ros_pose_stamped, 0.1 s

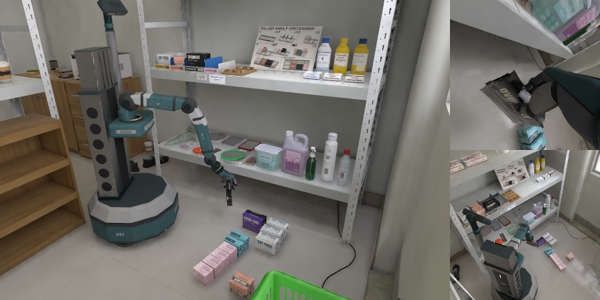R 624 6 260, 0 -7 -100, 100 9 0, 17, tips 15 31 124, 21 63 126, 4 63 125. Base. Camera 683 -1653 1253, -4 92 -40, 100 4 -1
pose: {position: {x: 0.6244, y: 0.0063, z: 0.2602}, orientation: {x: 0.675, y: 0.737, z: -0.026, w: 0.026}}
gripper: {position: 0.0168}
thumb: {thumb_x: 0.0147, thumb_y: 0.0314, thumb_z: 0.1241}
index: {index_x: 0.0210, index_y: 0.0629, index_z: 0.1256}
middle: {middle_x: 0.0043, middle_y: 0.0634, middle_z: 0.1251}
base: {forward: 0.0000, left: 0.0000, turn_left: 0.000}

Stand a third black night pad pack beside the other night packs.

pose: {position: {x: 0.6199, y: 0.0061, z: 0.3065}, orientation: {x: 0.675, y: 0.737, z: -0.023, w: 0.029}}
gripper: {position: 0.0032}
thumb: {thumb_x: 0.0157, thumb_y: 0.0341, thumb_z: 0.1236}
index: {index_x: 0.0209, index_y: 0.0604, index_z: 0.1246}
middle: {middle_x: 0.0045, middle_y: 0.0620, middle_z: 0.1243}
base: {forward: -0.0001, left: 0.0000, turn_left: 0.000}
